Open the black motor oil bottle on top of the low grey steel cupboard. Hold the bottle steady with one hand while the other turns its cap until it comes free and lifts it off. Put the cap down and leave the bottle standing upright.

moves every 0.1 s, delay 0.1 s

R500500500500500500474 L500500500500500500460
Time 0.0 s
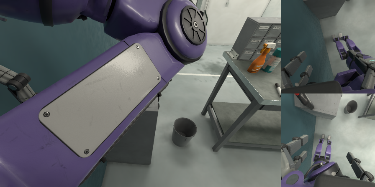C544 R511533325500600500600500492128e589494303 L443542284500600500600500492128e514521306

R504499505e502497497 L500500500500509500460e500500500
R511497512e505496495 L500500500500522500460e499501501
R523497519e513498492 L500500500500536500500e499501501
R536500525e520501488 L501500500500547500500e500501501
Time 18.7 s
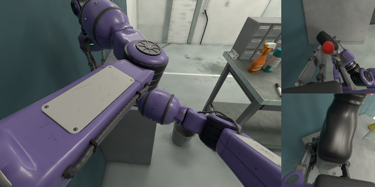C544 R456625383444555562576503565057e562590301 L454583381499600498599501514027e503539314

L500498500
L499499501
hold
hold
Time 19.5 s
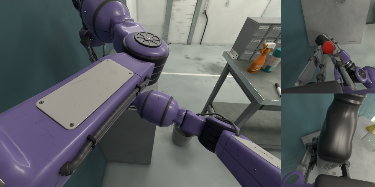C544 R455625383445553564576499565056e561592301 L457580384500600500600500508027e503535315

R500500500499500499540 L525511526500532500500
R501498499499499500531 L526521528500539500500
R506498493 L524531527501542499500
R513498486500500500500 L521538523501542499500
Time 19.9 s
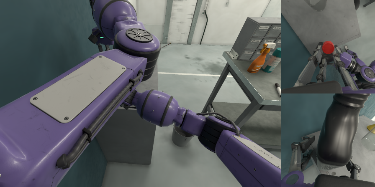C544 R455625383445554564576500566096e562591301 L468585395499600499592500461028e498535318

R521495476 L518544518501542499500
R527493469 L515549515502542499500
R529494467 L511553512502542499500
R528494468 L508556509501542500500
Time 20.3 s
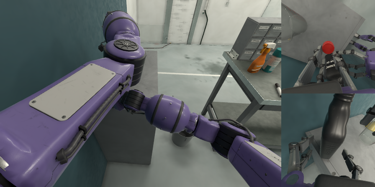C544 R464623372445554564576500565103e573594296 L476604403500600499550499413028e491543321

R521495476e524506484 L505558506501543500500
R513497485 L502556504501540499500
R505499493 L500545502501524499500
L499531501e470510504
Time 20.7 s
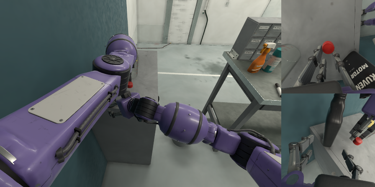C544 R473621361445554564576500566103e584596289 L478628406499600499488499401028e479553323

R500500500 L500519501e472504504
L499511500e482503503
L500507499
L499502500500500500500
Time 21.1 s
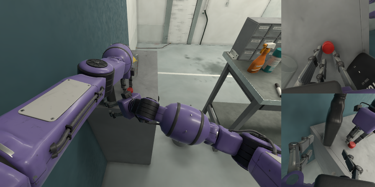C544 R474621361445554563576500566103e585596288 L479638406500600500482500402028e469557325

hold
hold
hold
hold
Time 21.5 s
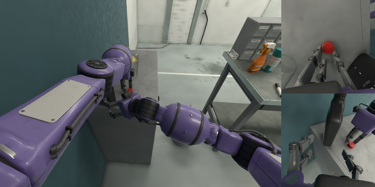C544 R474621361445554564576500566103e585596289 L478639406500600500482500402027e469557325

hold
hold
L500499500
hold
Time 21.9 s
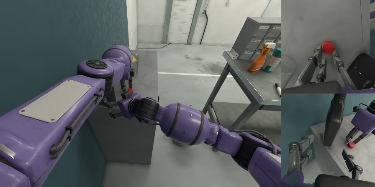C544 R474621361445554564576500566103e585596288 L478638406500600500482500402027e469557325

L501500500500500500540
Le489499502
Le483495504
hold
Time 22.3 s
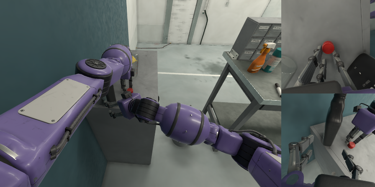C544 R474621361445554564576500566103e584596289 L478638406499600500482500402027e468556325

hold
hold
hold
hold
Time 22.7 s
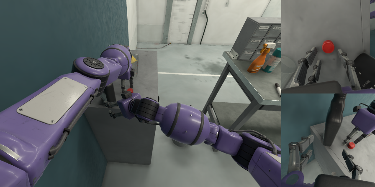C544 R474621361445554564576500566103e585596289 L478638406500600500482500402067e465556326

hold
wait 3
Le508504498
L500497501e515507496
L501492501
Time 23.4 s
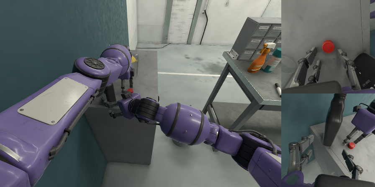C544 R474621361445554564576500566103e585596289 L478638406500600500482500402067e467556325

L501484500
L500476499
L502472500
L505469504
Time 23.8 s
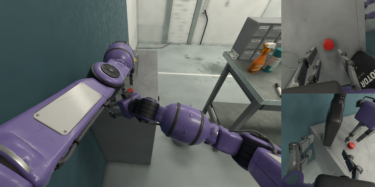C544 R474621361445554564576500565103e585596288 L478631406500600500482501402067e476559323

L506470505
L504475505
L504484503
hold
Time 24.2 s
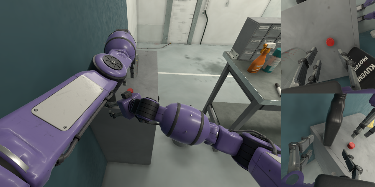C544 R474621361445554564576500566103e585596288 L481619408500600500482500402067e477552324

hold
hold
L500500500
hold
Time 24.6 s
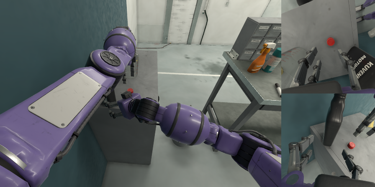C544 R474621361445554563576500566103e585596288 L481617409500600500482500402067e476550325

hold
hold
hold
hold
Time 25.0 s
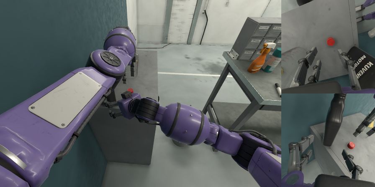C544 R474621361445554564576500566103e585596288 L481617409500600500482500402067e477550325

hold
hold
hold
hold
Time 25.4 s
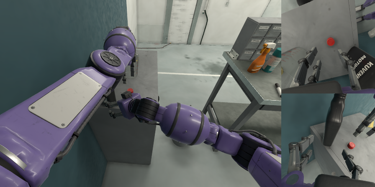C544 R474621361445554564576500566103e585596288 L481617409500600500482500402067e477550325

done
